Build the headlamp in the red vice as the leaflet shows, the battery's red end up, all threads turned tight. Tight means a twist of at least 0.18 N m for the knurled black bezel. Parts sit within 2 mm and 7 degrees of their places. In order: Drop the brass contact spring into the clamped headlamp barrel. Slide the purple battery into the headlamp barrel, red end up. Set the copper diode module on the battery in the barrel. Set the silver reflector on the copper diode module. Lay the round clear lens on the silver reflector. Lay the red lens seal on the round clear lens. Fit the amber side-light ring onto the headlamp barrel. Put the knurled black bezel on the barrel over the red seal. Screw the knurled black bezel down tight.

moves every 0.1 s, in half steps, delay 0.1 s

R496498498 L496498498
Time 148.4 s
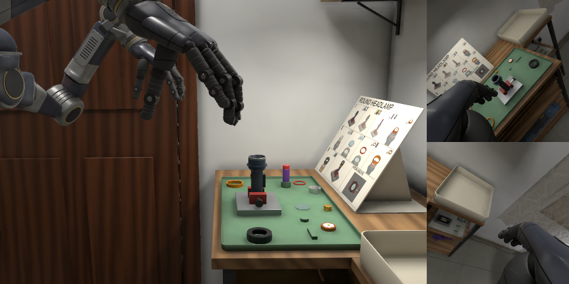C511 R491517374500600500596500471096t515488623i521606624m504606625r487607622l472604602e421501327 L461520506500600500404500529096t515512623i521394624m504394625r487393622l472396602e390528528

B503501502
B510505507
B520509514
B531514520
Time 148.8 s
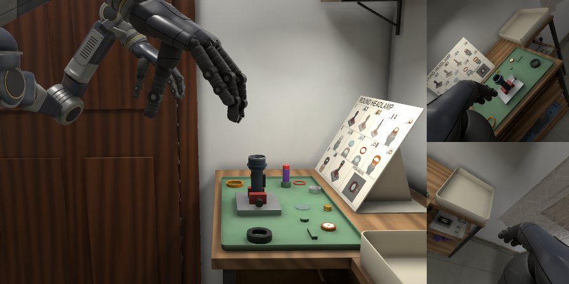C511 R493516376500600500596500473096t515488623i521606624m504606625r487607622l472604602e423501328 L462520508500600500404500527096t515512623i521394624m504394625r487393622l472396602e391528529

B539518525
B546522530
B550524533
B553525535
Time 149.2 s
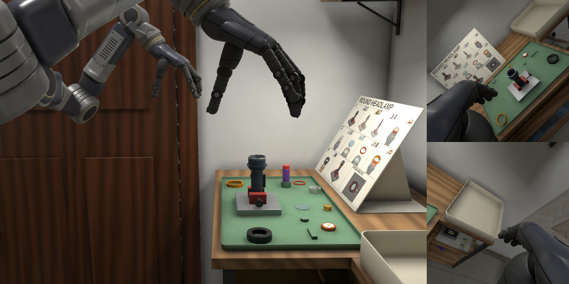C511 R516517392500600500598500481096t515488623i521606624m504606625r487607622l472604602e447501337 L474520520500600500402500519096t515512623i521394624m504394625r487393622l472396602e400528535

L496498500 B553525536
B552525535
B549523533
B544521529
